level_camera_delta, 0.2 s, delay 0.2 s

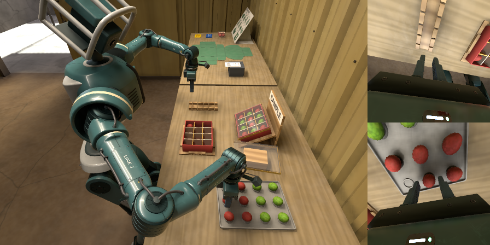R 133 709 437, -1 100 -1, -10 -1 -100, 47. L 24 606 1073, -1 100 -1, -9 -1 -100, 20. Base. Camera 746, -2 62 78, 100 4 0

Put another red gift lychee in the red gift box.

R500500500500500500483 B500500500
